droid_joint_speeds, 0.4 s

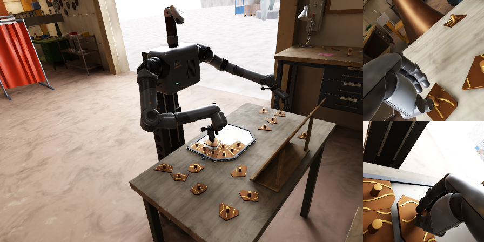R joints 36 42 -64 112 90 -76 -79, 328 -26 45, -6 4 -100, -79 61 7, 4, tips 17 35 123, 24 55 124, 6 56 125, -13 42 57. L joints -16 60 2 92 66 -36 -8, 473 565 56, 8 -1 -100, -100 1 -8, 21, tips 17 -28 124, 25 -66 125, 6 -65 125, -13 -40 66. Torso joints 790. Base. Camera 1074 -907 802, -66 58 -47, 70 71 -10

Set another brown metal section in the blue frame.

[0.03, -0.06, -0.03, -0.11, 0.06, -0.08, -0.20, 1.00, -0.004, 0.001, 0.000, 0.000, 0.000, 0.000, 0.000, 0.000, 0.000, 0.000, 0.002, -0.003, 0.08, -0.09, -0.10, -0.15, 0.00, 0.09, -0.11, 0.89, 0.000, -0.012, 0.000, 0.000, 0.013, 0.001, 0.000, 0.013, 0.000, 0.000, 0.000, 0.000, 0.000, 0.000, 0.000, 0.000]
